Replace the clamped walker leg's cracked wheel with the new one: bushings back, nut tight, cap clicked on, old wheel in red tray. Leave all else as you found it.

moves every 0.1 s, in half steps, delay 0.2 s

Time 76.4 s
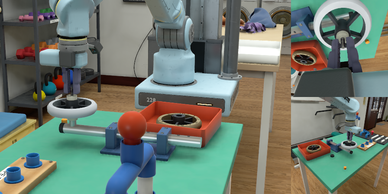C515 R461576527500600500404500527012e497500595

R500508500
R500512500
R500516500
R500518500
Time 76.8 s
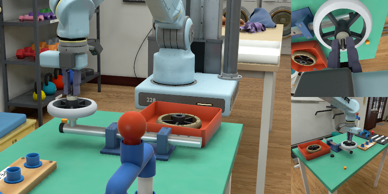C515 R461578527500600500404500527012e497501595

R500526500
R500532500
hold
hold
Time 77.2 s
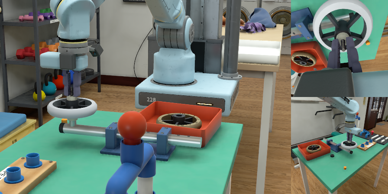C515 R461578527499600499404500527012e497501595

R500516500
R500498500
R500472500
R503448502500500500527
R524452518
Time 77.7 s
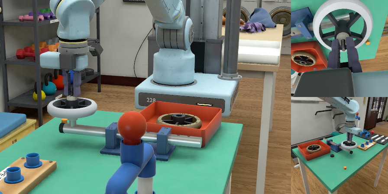C515 R461576527500600500404500527012e497500596

R549478535
R568508546e548450529
R573534549e548458525
R569556548e538472518
